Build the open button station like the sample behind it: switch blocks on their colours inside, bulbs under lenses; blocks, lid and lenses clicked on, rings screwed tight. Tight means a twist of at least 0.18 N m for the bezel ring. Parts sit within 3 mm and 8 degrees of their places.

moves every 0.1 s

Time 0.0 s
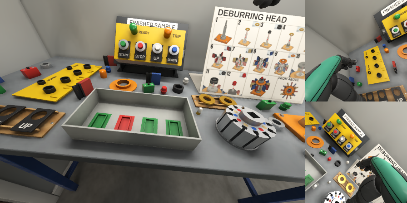C540 R549489298500600499481501598096t515488623i521606624m504606625r487607622l472604602e611500261 L422483297500600500518500402096t515512623i521394624m504394625r487393622l472396602e388494226 E488516

hold
B501498494
B503492480
R501500500 B505484461
B506477445
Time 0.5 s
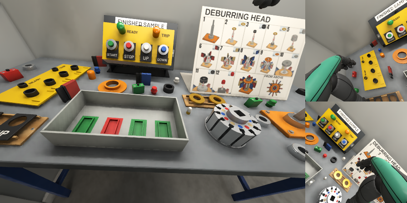C540 R549488298501600499481501598096t515488623i521606624m504606625r487607622l472604602e609500263 L422483297501600501518500402096t515512623i521394624m504394625r487393622l472396602e387495223 E488516

B507474437
B507475439
B506480450
B504487467
B502495485
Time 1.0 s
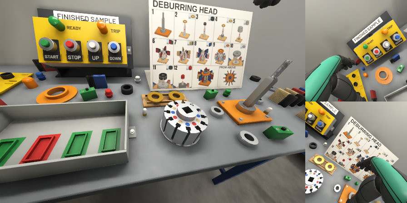C540 R549489298500600499481501598096t515488623i521606624m504606625r487607622l472604602e610500261 L422483297500600500518500402096t515512623i521394624m504394625r487393622l472396602e387494225 E488516

hold
L497500498
hold
hold
hold
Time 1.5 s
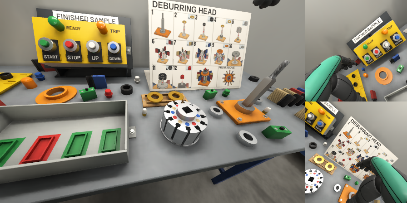C540 R549489298500600499481501598096t515488623i521606624m504606625r487607622l472604602e611500261 L422483297500600500518500402096t515512623i521394624m504394625r487393622l472396602e388494226 E488516

hold
hold
R500499499 L500499499
R501495498e500496499 L501495498e500499503
R501489498e500490498 L501488497501500500500e501496506
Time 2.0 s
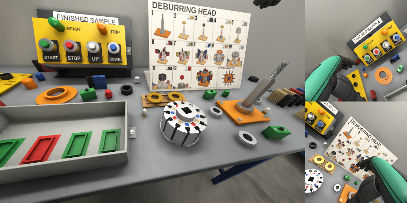C540 R549488298500600499481501598096t515488623i521606624m504606625r487607622l472604602e611501262 L422483297500600500518500402096t515512623i521394624m504394625r487393622l472396602e388495226 E488516

R500482497501500500500e500484496 L501482497e501490505
R500479497e500480497 L500478497e502484503
R500474497501500500500e500477497 L500474498e503479502
R500471499e498474498 L500470498e505476502
R500471499e497475499 L501472499e506476501
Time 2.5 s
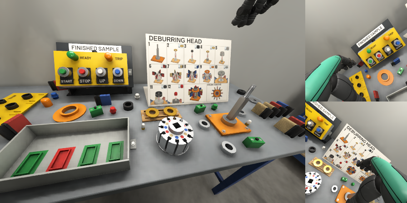C535 R547492305500600501481499598096t515488623i521606624m504606625r487607622l472604602e609507269 L420486303500600501519501402096t515512623i521394624m504394625r487393622l472396602e389503235 E488516

R500475500500500500500e498478498 L501475500e505478500
R500479500e500480497 L500479501e503480498
R500478500e499478497 L500477500501500501500e503479497
R500477500e500478496 L500478499e503478496
R500479500e500479496 L500479499e503479496
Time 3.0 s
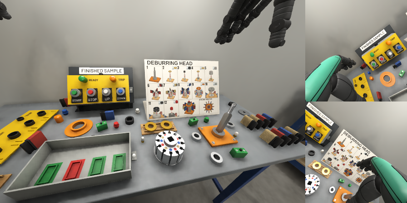C531 R545496312500600501480499598096t515488623i521606624m504606625r487607622l472604602e606511276 L419490310500600502519502402096t515512623i521394624m504394625r487393622l472396602e389508242 E488516

R500480500e500480496 L500481500e503480497
R500481500e500481496 L500481501e503480498
R500479500e499479496 L500479501e504479499
R500479500e499479496 L500479500e504479498
R500479500e499480497 L500480500e504480498
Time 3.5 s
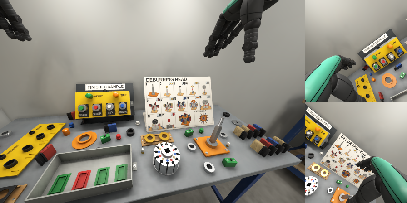C527 R544500319500600501480500598096t515488623i521606624m504606625r487607622l472604602e604515281 L417494316500600502520502402096t515512623i521394624m504394625r487393622l472396602e390512247 E488516

R500479501e498480498 L499480500e504480499
R499478501e498479497 L499478501e505478499
R500480501e498481498 L500480501499500500500e505480499
R500481501e499482498 L500482501e504481500
R500478501e498479498 L500478501e505479499
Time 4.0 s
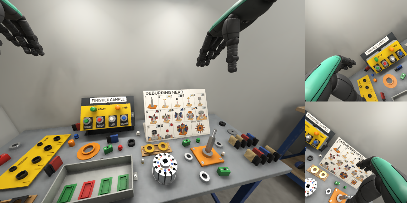C524 R542504326500600501480500598096t515488623i521606624m504606625r487607622l472604602e602519286 L415498323500600501520501402096t515512623i521394624m504394625r487393622l472396602e391515252 E488516

R499478501499500500500e498479498 L500478501e504480499
R500477501e496480499 L500477500e506480501
R500481501e497483500 L500482501e505484501
R500484501e498485499 L500484502e504486502
R499486501e501484497 L500486502e502486500
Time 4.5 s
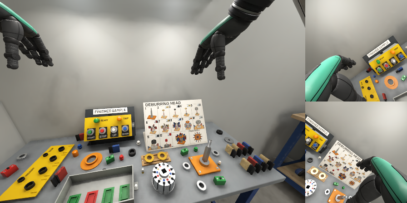C521 R541507332500600500479500598096t515488623i521606624m504606625r487607622l472604602e599522291 L414501329500600501520501402096t515512623i521394624m504394625r487393622l472396602e392519257 E488516

R500489501e502486497 L500489501e503490502
R500494501 L499495500499500500500e504498505
hold
L500501501
R500498501
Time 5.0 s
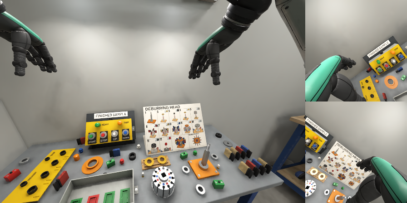C521 R540509334501600500479501598096t515488623i521606624m504606625r487607622l472604602e599523292 L414504330500600500520500402096t515512623i521394624m504394625r487393622l472396602e393521260 E488516

hold
hold
E502503
L500499500 E513521
E532551
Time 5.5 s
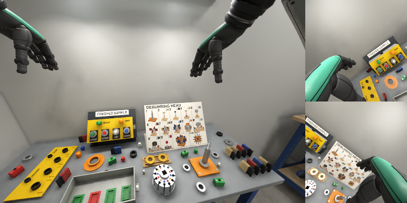C522 R543508333501600500481500598096t515488623i521606624m504606625r487607622l472604602e600522290 L416503332500600500518500402096t515512623i521394624m504394625r487393622l472396602e394520263 E489518

E553585
E566607
E568609
E556590
hold
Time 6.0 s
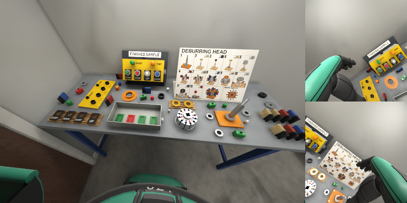C550 R573498321500600500512500599096t515488623i521606624m504606625r487607622l472604602e615512262 L451493358500600500488500401096t515512623i521394624m504394625r487393622l472396602e409510298 E506546

hold
hold
hold
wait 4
Li499500500m500510500r500504501
Li497500500m500534493r500524499l501512505
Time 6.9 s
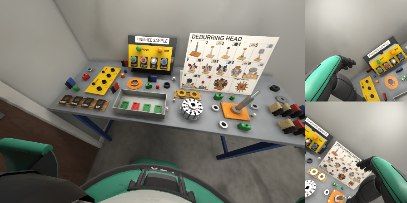C554 R576497319500600500515500599096t515488623i521606624m504606625r487607622l472604602e616511259 L456491360500600500484500401096t515512623i521394624m504395625r487394622l472396602e412509302 E509549

Li495500500m501555471r501558481l504543504
Li495500500m502550457r502560455l507563481
Lm502529460r503540449l506551455
Lm501509478l503524457
Lm501502492l500502474
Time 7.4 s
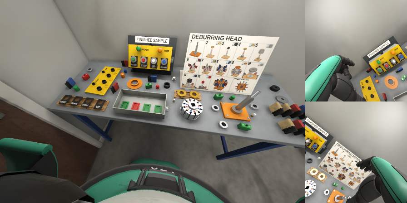C554 R576497319500600500515500599096t515488623i521606624m504606625r487607622l472604602e616511259 L456491360500600500484500401072t515512623i515395624m506456580r490460572l479462568e412509302 E509549

Lm500500495l500499492
Li500502501m500500496r500500496l500500496
L492499503500499500500t500494502i500512502e493498495
L481500507500497500500t500489502i500517502e487493490
L464501513500494499500t500489501e480492485
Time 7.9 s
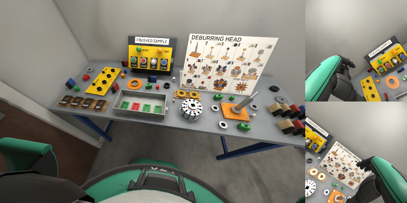C554 R576498319500600500515500599096t515488623i521606624m504606625r487607622l472604602e616511259 L453492362500600500486500401061t515507624i515406626m506456574r490460566l478461560e410508300 E509549

L450506519500491499500t500489500i500510500e480499486
L441508523500489500500t500491499i500510499
L439516524500487500500t500490500i500510500
L441521523500485500500t500488500i500511500
L443527522501483500500t500488500i500505500
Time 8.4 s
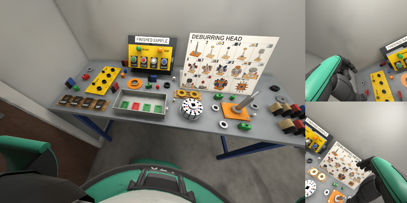C554 R576497319500600500515500599096t515488623i521606624m504606625r487607622l472604602e616511259 L426497373501600500505500400037t515491625i515422626m506456574r490460566l478461560e401509295 E509549

L446533520501482501500t500490500i500505500
L450540519500481501500t500491500i500504500
L455546518500481501500t500496500i500509499m500500499e485517490
L459550516500480501500t501478494i503528492m500500497r500499498l501499498
L464554514501480500500t500498500i500501500m500500501r500499500l501500500
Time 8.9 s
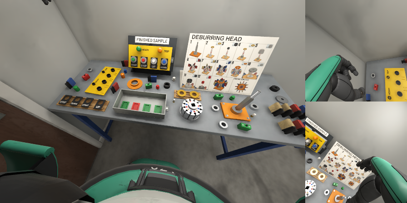C554 R576497319500600500515500599096t515488623i521606624m504606625r487607622l472604602e616511259 L402518382500600500537500407015t515476624i516435624m506456573r490460566l478461559e394518291 E509549

L469558512500480500500i499493501m500500501
L473561510500480500500r500500501l500500501
L477562509500480501500
L481563508501481501500
L485564506501482501500
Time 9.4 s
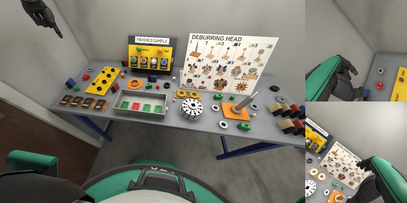C554 R576497319500600500515500599096t515488623i521606624m504606625r487607622l472604602e616511259 L388549388501600500567500425020t515477625i515429625m506456574r490460566l479461559e391529289 E509549

L488565504500482500500
L490566503500483500500
L493567503500485500500
L494567502500486500500
L497562502500488500500e511517508
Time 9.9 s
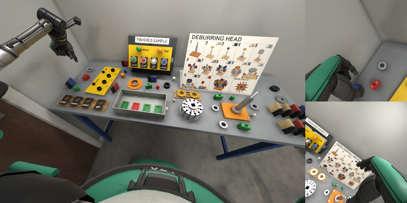C554 R576497319500600500515500599096t515488623i521606624m504606625r487607622l472604602e616511259 L384582390501600500585499447020t515478625i515429625m506456574r490460566l479461559e394539291 E509549

L498554501501490501500
L499542500501494501500
L500532499500497500500
L500519499
L501508500500499500500
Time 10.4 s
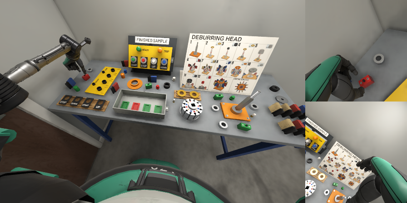C554 R576497319500600500515500599096t515488623i521606624m504606625r487607622l472604602e616511259 L383602390501600500590499456020t515478625i515429625m506456574r490460566l479461559e398545293 E509549

hold
L500499500
hold
hold
L500501500
L499509502
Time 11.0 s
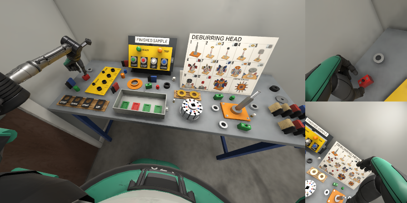C554 R576497319500600500515500599096t515488623i521606624m504606625r487607622l472604602e616511259 L383603390501600500590500457020t515478625i515429625m506456574r490460566l479461559e398546294 E509549

L499518504500499501500
L499522504
L500519502
L500512500
hold
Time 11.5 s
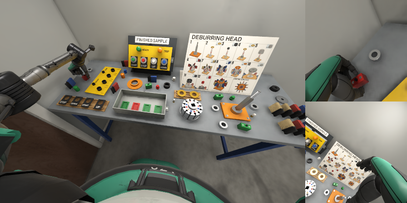C554 R576497319500600500515500599096t515488623i521606624m504606625r487607622l472604602e616511259 L383612391500600500590500457020t515478625i515429625m506456574r490460566l479461559e402549296 E509549

hold
hold
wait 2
Lt500496500i500502500
Lt500494500i500507500
Lt500494500i500510500
